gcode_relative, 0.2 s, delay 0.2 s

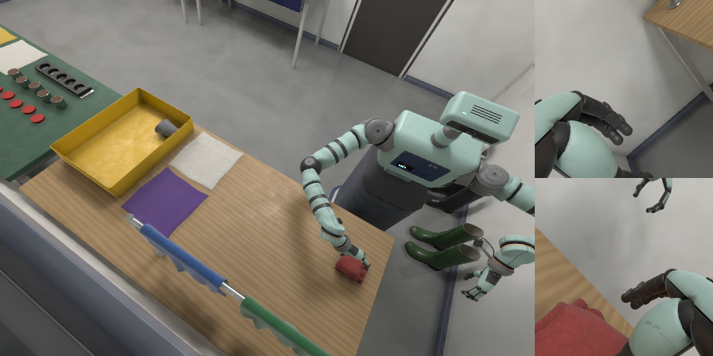R 565 -87 879, 2 27 -96, 6 96 27, 81, tips 12 -9 104, 18 84 106, 3 88 106. L 493 270 972, 0 -1 -100, -100 0 0, 40, tips 13 -13 104, 18 -66 105, 3 -66 105. Base. Camera 968 -366 1832, -50 -17 -85, -46 88 10

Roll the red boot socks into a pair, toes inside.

T1 G91 G1 X0.0 Y1.0 Z-13.8 A0.0 B0.0 C0.0 S80.5
T2 G91 G1 X0.0 Y0.0 Z0.0 A0.0 B0.0 C0.0 S40.4
